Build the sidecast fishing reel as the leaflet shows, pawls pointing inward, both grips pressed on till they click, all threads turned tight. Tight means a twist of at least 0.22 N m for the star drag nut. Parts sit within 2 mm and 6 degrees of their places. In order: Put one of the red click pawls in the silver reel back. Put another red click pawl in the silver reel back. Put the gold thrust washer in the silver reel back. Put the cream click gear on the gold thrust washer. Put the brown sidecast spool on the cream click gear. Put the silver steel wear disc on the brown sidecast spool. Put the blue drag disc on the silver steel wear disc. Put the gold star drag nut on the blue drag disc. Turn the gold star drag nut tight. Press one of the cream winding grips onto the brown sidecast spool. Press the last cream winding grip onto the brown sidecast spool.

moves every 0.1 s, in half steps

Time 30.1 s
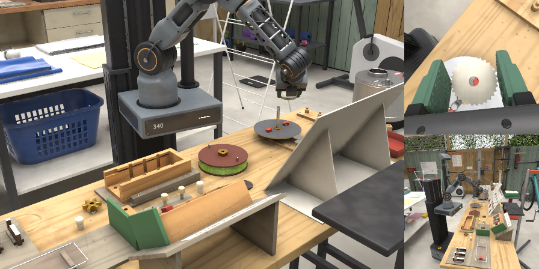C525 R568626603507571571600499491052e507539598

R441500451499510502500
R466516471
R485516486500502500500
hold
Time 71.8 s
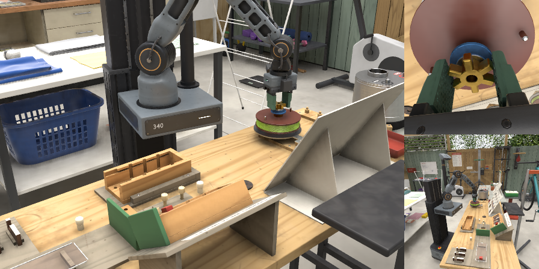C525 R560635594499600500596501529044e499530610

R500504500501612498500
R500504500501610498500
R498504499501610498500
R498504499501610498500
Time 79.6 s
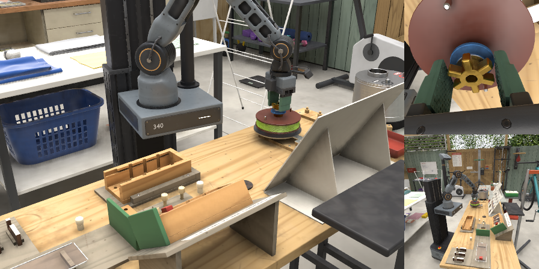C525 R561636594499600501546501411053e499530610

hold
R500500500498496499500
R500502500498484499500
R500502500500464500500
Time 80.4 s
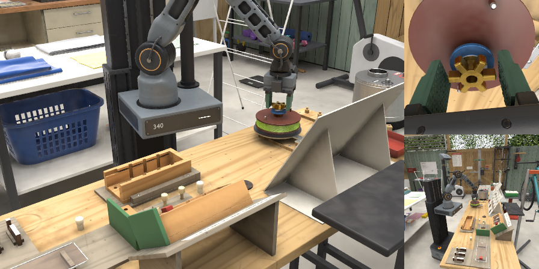C525 R560636594500600500595500469055e499530610

R500500500500386500500
R500500500500386500500
R500500500500388500500
R500500500498386499500
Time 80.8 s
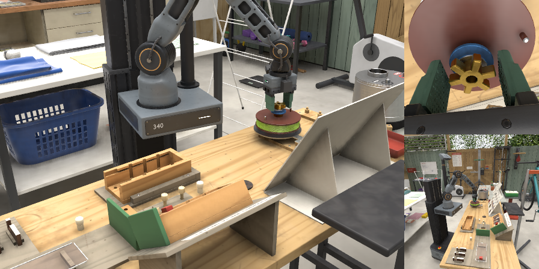C525 R561636594500600500587500549055e499530610

R500500500498386499500
R500500500500386500500
R500498500500388500500
R500500500500388500500
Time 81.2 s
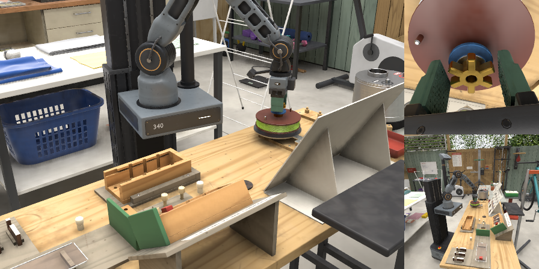C525 R561636594500600500523500597055e499530610

R500500500497384501500
R500500500497386501500
R500500500500386500500
R498500499500388500500
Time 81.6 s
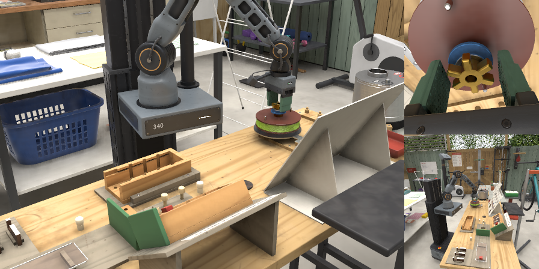C525 R561636594500600500443500582055e499530610

R498500499500388500500
R500498500500386500500
R500498500500386500500
R500500500498386499500
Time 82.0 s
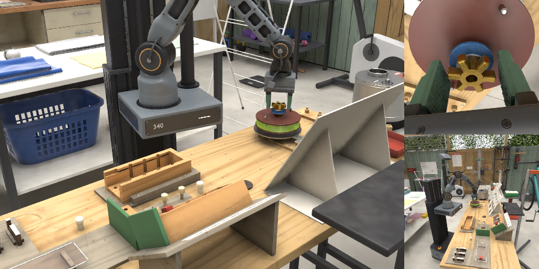C525 R561636594500600500403500524055e499530610

R500500500498386499500
R500500500500386500500
R500500500500388500500
R500500500500394500460
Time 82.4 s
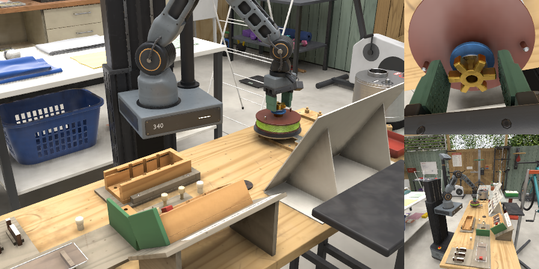C525 R561636594500600500417500444055e499530610

R500500500498422499460
R500500500498454499460
R498500499500480500460
R500500500500494500460
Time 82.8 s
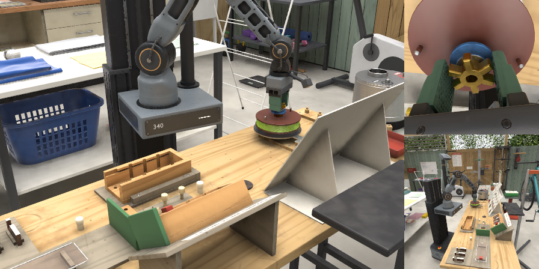C525 R560636594500600500446500416045e499530610

R500500500500500500490
R500500500500500500490
R500500500500500500490
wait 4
R500500500500544500500
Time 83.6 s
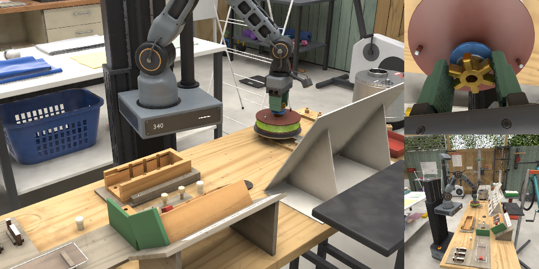C525 R560636594500600500443500418044e499530610

R500500500500590500500
R500500500502610501500
R500500500502608501500
R500500500500608500500
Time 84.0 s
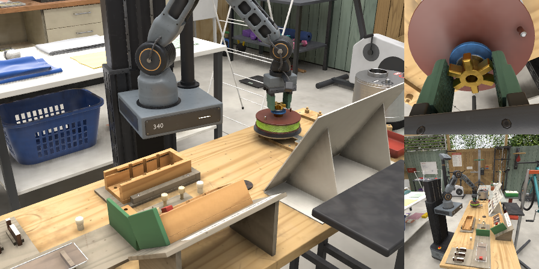C525 R561636594500600499402500482044e499530610

R500500500501610498500
R500498500503610499500
R500498500503610499500
R500498500501610498500
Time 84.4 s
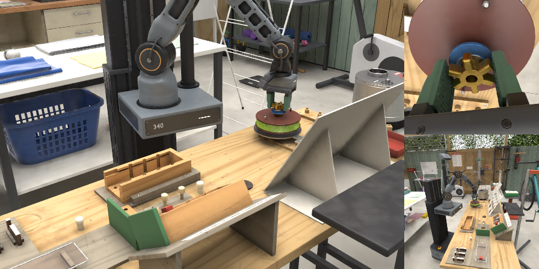C525 R561636594500600500419500558044e499530610

R500498500501610498500
R500498500501610498500
R500498500501608498500
R500498500501610498500
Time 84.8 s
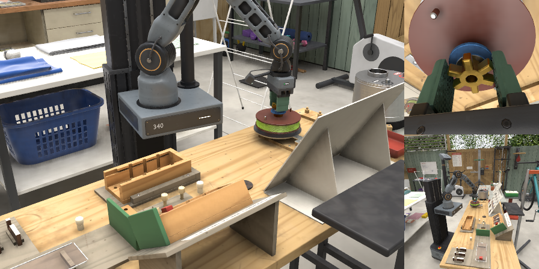C525 R561636594499600500485500599044e499530610

R500498500501610498500
R500498500501612498500
R500498500501612498500
R500498500501610498500
